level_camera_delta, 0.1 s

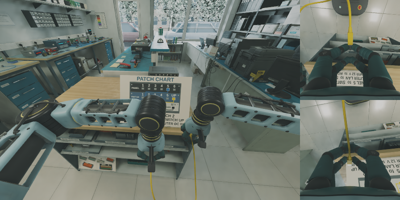R 177 401 258, 2 99 10, -98 0 20, 0, tips 19 -4 129, 19 5 130, -19 10 130, -19 -13 131. L 3 392 189, 0 100 5, -100 0 1, 1, tips 19 9 130, 19 -8 130, -19 -5 130, -19 5 130. Base. Camera 1352, 0 60 80, 100 0 0

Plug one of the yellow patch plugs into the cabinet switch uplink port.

R500500500t500528479i500459461m500457461r500546461 L500500500500500500499t500478488i500533476m500531477r500469477 B499494505
